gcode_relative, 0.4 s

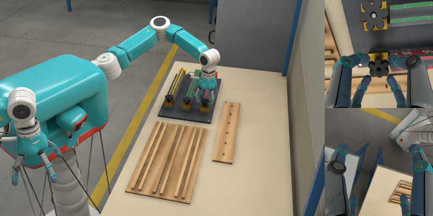R 375 -294 1145, 0 -1 -100, 0 100 -1, 126, tips 0 -73 123, 72 0 123, 0 72 123, -72 0 123. L 376 559 946, -2 0 -100, -91 41 2, 47, tips 0 30 123, 30 0 123, 0 -30 123, -31 0 123. Base. Camera 1140 -657 1871, -53 63 -56, 77 64 0

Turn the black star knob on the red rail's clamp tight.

T2 G91 G1 X-0.4 Y-0.1 Z-0.3 A0.1 B-0.4 C-3.0 S36.2
T2 M100 (thumb) 0.0 -5.2 -0.1
T2 M100 (index) -5.5 0.0 0.5
T2 M100 (middle) 0.0 5.3 -0.7
T2 M100 (ring) 4.4 0.0 0.1
